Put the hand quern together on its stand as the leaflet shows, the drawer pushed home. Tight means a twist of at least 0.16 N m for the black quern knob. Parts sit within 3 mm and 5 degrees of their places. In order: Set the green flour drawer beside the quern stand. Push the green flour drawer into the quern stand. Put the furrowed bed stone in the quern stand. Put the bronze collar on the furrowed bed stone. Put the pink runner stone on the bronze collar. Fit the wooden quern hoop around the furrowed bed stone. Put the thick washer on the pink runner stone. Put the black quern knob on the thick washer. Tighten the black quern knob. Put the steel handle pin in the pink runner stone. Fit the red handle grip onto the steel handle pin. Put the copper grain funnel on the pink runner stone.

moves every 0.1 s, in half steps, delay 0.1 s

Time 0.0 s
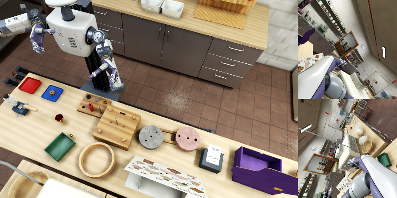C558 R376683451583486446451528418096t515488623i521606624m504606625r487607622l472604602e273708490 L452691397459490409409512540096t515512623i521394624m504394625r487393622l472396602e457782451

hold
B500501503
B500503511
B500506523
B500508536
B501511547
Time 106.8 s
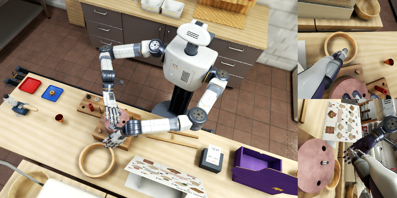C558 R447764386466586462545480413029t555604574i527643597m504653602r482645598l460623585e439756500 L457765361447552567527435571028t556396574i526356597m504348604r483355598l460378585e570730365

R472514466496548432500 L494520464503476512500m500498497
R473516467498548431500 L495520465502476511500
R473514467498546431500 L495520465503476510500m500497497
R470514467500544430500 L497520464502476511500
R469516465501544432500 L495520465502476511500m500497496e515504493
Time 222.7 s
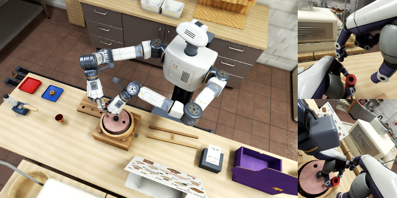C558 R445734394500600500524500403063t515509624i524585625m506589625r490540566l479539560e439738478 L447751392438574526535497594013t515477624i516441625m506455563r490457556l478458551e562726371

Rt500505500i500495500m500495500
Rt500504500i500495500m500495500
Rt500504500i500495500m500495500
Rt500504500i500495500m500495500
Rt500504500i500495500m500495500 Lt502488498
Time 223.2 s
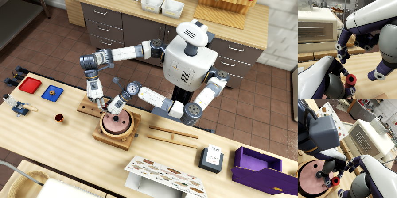C558 R445734394500600500524500403050t515515624i524578625m506582625r490540566l479539560e439738478 L447751392438574526535497594013t515477624i516441625m506455563r490457556l478458551e562726371

Rt500503500i500495500m500495500
Rt500504500i500495500m500495500
Ri500495500m500495500
Rt500504500i500495500m500495500
Rt500504500i500495500m500495500
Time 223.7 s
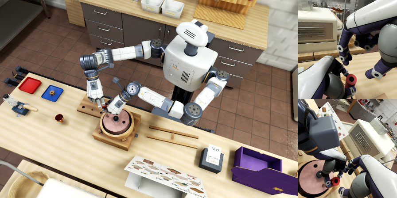C558 R445734394500600500524500403037t515520624i524570625m506574625r490540566l479539560e439738478 L447751392438574526535497594013t516477624i516441625m506455563r490457556l478458551e562726371

Rt500504500i500495500m500495500
Rt500504500i500495500m500495500
Rt500504500i500495500m500495500
Rt500504500i500495500m500495500
Rt500504500i500495500m500495500
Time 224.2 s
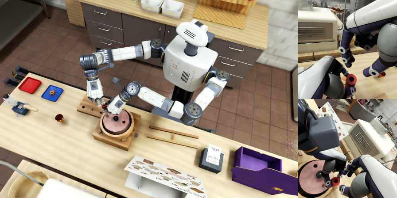C558 R445734394500600500524500403022t515526624i524562625m506565625r490540566l479539560e439738478 L447751392438574526535497594013t516477624i516441625m506455563r490457556l478458551e562726371

Rt500504500i500495500m500495500
R501500501t500505500i500495500m500495500
Rt500505500i500494500m500495500
R501502501t500505500i500494500m500495500
R503502500t500505500i500495500m500495500
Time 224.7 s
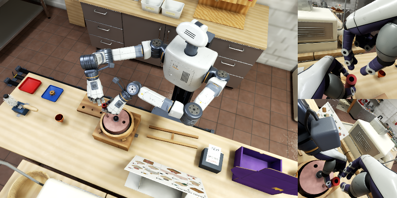C558 R445734394500600500524500403009t515532624i524555626m506558625r490540566l479539560e439739478 L447751392438574526535497594013t516477624i516441625m506455563r490457556l478458551e562726371

R503502500t500505500m500495500
Rt500505500m500495500
R501502501t500505500
Rt500505500
R501502501t500506498i499497498m500497498
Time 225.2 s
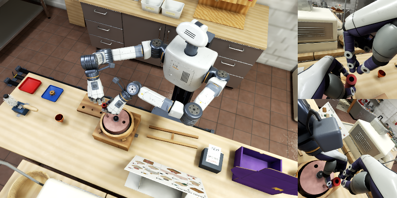C558 R446734394500600500524500403000t515540625i524551626m506551626r490540566l479539560e439739478 L447751392438574526535497594013t516477624i516441625m506455563r490457556l478458551e562726371

R503502500t502523490i496489495m499489494r500501498l500500498
Rt505538477i494480490m498481488r500500497l501500497
R503500500t504529485i496485493m498486492
Rt503520491i498488495m499491495r500500497l501501497
R501502501t501510495i499493497m499496498r500500497
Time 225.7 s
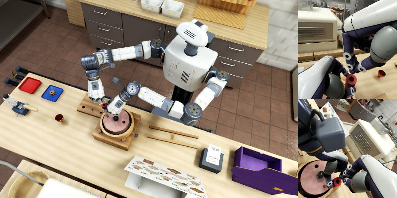C558 R446734394500600500524500403000t515545623i523550625m506548624r491540563l479539557e439739478 L447751392438574526535497594013t516477624i516441625m506455563r490457556l478458551e562726371

R501502501t500502498i500498499m499500500l500500498
R501506501t499498499i499501500m499502501r500500497l500500498
R500510500l500500498
R500514500r499501499l500501499
R500518500t500501500r499502500l500501500
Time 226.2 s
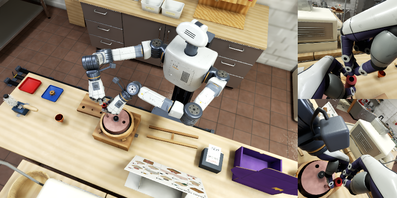C558 R447736394500600500524500403000t515542622i525551625m505550625r491540559l479540553e439740479 L447751392438574526535497594013t516477624i516441625m506455563r490457556l478458551e562726371

R500522500i499499500r499501501l500500501
R500522500
R500518500t500502500i499498500m500499500r500500501
R500516500
R500512500
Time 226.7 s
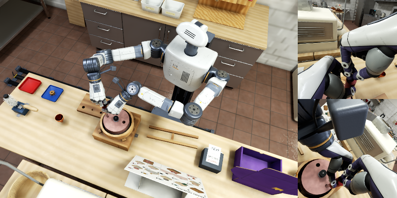C558 R447741394500600500524500403000t515542623i524551626m505549625r490541560l478540554e439743481 L447751392438574526535497594013t516477624i516441625m506455563r490457556l478458551e562726371

R500506500
Rl501500501
hold
Rt500503500i499498499m501499499
R500502500
R501506501
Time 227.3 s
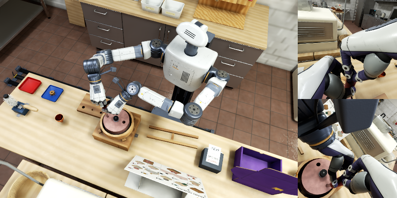C558 R447742394500600500524500403000t515542624i524550626m506549625r490541560l479540555e439744481 L447751392438574526535497594013t516477624i516441625m506455563r490457556l478458551e562726371

R501510501
R500510500
R500510500t500502499m499499500 Lt500488497
R500510500
Rt503523490i497488495m499489494
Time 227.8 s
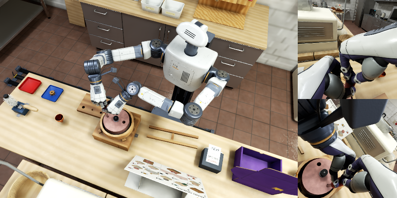C558 R447744394500600499524500403000t515542624i523550625m506549625r490541560l479540555e438745482 L447751392438574526535497594013t515477624i516441625m506455563r490457556l478458551e562726371

Rt506539476i494479489m498481487l500500499 L499498499
R497506500t508546466i492475485m497477483r500501498l500501498
Rt507541470i492477486m497480485r500501497
Rt508541468i492476485m497479484r500500498
R499502501t506534476i493481489m498484488
R499494501t502511493i498497497m500500496r500500502l500500502
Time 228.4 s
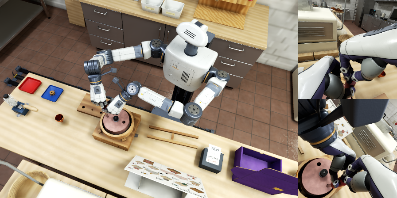C558 R447744394500600499524499403000t515549621i524548624m506547623r490542558l478541553e439745482 L447751392438574526535497594014t515477624i516441625m506455563r490457556l478458551e562726371

R499490501t500484502i501514501m501517501r500499504l501497504
R499492504t499475503i500519500m500521502l501498504
R500498508i500516501m500518503r500497504l500499503
R499500513t499487502i499509501r500499503l500500502 Lt502488498
R497502514i499503500l500500502
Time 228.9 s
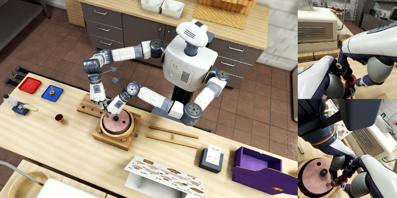C558 R447743395500600500524500403027t515526624i524568625m506568625r490539563l479539557e438744483 L447751392438574526535497594013t515477624i516441625m506455563r490457556l478458551e562726371

R496502516r500501502
R496502513l500500501
R496500513
R499500510
R499500507
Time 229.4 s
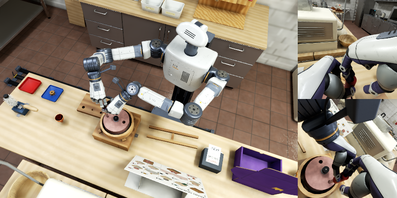C558 R446743399500600500524500403030t515525625i524569625m506570625r490540566l478539559e438745486 L447751392438574526535497594014t515477624i516441625m506455563r490457556l478458551e562726371

hold
hold
R500500500
R500502500
R500504500
R499508499
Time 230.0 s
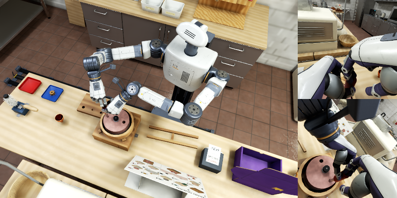C558 R446743399500600500524500403030t515525625i524569625m506570625r490540566l478539559e438745486 L447751392438574526535497594013t515477624i516441625m506455563r490457556l478458551e562726371

R500508500
hold
Lt503487498
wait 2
R499506499501500499500m501500501 Lt501494499i500505499
L500500500t499500500i500501500
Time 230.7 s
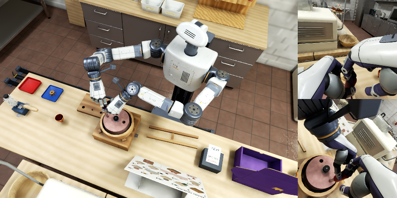C558 R445744399500600499523499403029t515525625i524569625m506569625r490540566l478539559e438745487 L447751392438574526535497594014t516477625i516440625m506455563r490457556l478458551e562726371

Ri500501501 Lt500502500i500498500
Rm500501501 Lt500504500i500496500
Lt501507499i500487499m500500502r500501502l500501501
R500506500 Li499488500m500501505r500502504l501503503
Rm500502501 Lt500499500m500500506r500501503l500501504
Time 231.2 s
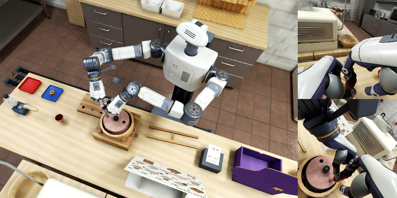C558 R446744399500600499524499403029t515525625i523569626m507569625r490540566l478539559e438745487 L447751392438574525535498594026t516484624i516429625m506456565r490458558l478459552e562726371

Ri501501500 Lm500500506r500501506l500501503
Lm500500506l501501505
L500502500r500501505
L500506500t500499500r500500502l501500504
Ri500500499 L499512499m500500501r500500502l500500502
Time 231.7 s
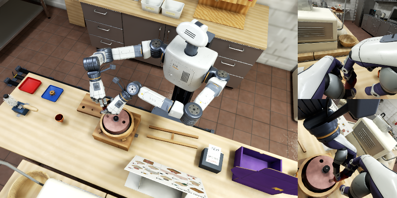C558 R446744400500600499523499403030t515525625i524570626m507569625r490540566l478539559e438745487 L448752392438574525535497594024t515480625i515426625m507456573r490460565l479461559e562727371

L499520499
L499530499
Rm500503501 L500534500
Ri499500501 L499532501e503510497
L499526501
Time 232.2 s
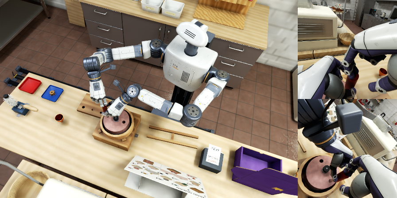C558 R446744399500600499523499403030t515525625i524570625m506569625r490540566l478539559e438745487 L447758392438574526535497594024t515480625i515426625m507456574r490460566l479461560e562730371

L499520499
L500514500
hold
hold
L499500499
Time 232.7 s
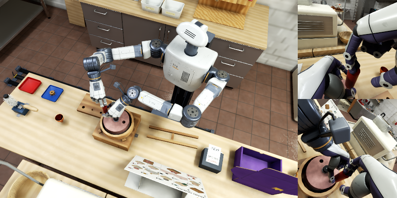C558 R446744400500600499523499403030t515525625i523570626m506569625r490540566l478539559e438745487 L447761392438574525535497594024t515480625i515426625m507456574r490460566l479461560e563731370

hold
Ri501499499
Lt500494500i500505500
L497500500
Lt500494500i500505500
Ri499501501 L497500500t500500499i500506500
hold
Rm500501500 Lt500501500i500506500
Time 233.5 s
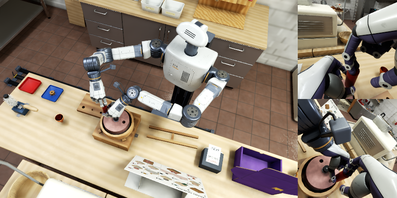C558 R445744400500600499523499403030t515525625i524570626m506570625r490540566l478539559e438745487 L447761392438574526535497594016t515477624i515434626m507456574r490460566l479461560e562731371

Li500506500
Li501506500
Lt500498500i500503500
Lt501494499i501505498r500500499
Ri501500500 Lt501489498i501509497m500500497r500500497l500499498
Rm500500501 L500502500t501487497i502512496l501500497
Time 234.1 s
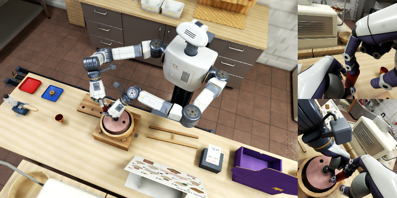C558 R446744400500600499524499403030t515525625i523569626m506570625r490540566l478539559e438745487 L447761392438574525535497594014t515477625i516439626m507456574r490460566l479461559e562731371

R500506497 L501500499m500500497r500500497l501499497
R503506497i500501500 L504500499t501487497i502512496m500500497r500500497l501499497
L504500499m500500497
Lm500500497r500500497l500500498
Lm500500497l500500498
